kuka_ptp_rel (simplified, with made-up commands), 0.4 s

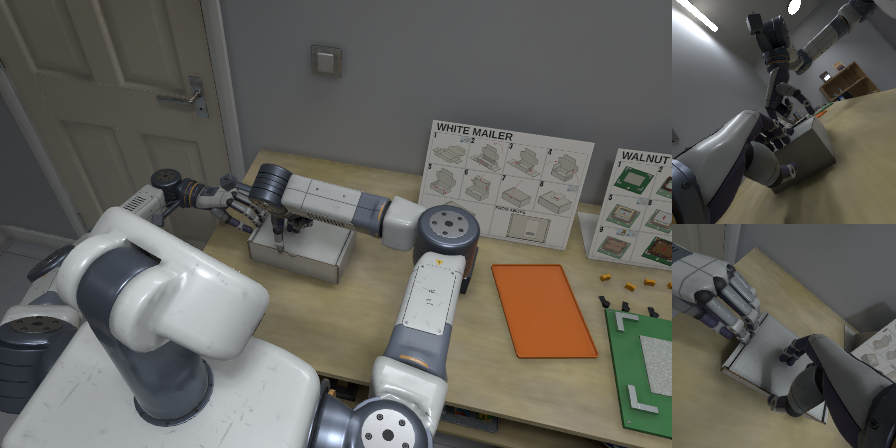R joints 89 10 -93 91 62 -86 89, 548 56 84, -16 2 -99, 98 -10 -16, 55, tips 14 12 124, 23 81 125, 6 83 125, -10 41 62, -22 40 55. L joints 50 35 -48 56 144 -83 -96, 586 153 58, -4 -78 -63, 4 63 -78, 30, tips 15 -24 124, 21 -69 126, 4 -69 125, -13 -70 122, -27 -72 109. Torso joints 533. Base. Camera -140 -211 894, 67 15 -72, 24 -97 2

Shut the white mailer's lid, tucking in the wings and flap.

R: PTP_REL {A1 1.18, A2 0.18, A3 1.11, A4 0.52, A5 1.09, A6 -1.27, A7 -0.33}
R: GRIP(54.0)
R: SET_thumb({thumb_x 0.5, thumb_y 2.6, thumb_z 0.0})
R: SET_index({index_x 0.4, index_y -1.8, index_z 0.0})
R: SET_middle({middle_x -0.3, middle_y -1.8, middle_z -0.1})
R: SET_ring({ring_x 0.1, ring_y -0.6, ring_z 1.8})
R: SET_little({little_x 0.3, little_y -0.5, little_z 2.1})
L: PTP_REL {A1 0.37, A2 1.23, A3 0.60, A4 2.89, A5 0.10, A6 1.00, A7 2.22}
L: GRIP(20.9)
L: SET_little({little_x 0.0, little_y 1.0, little_z 0.0})
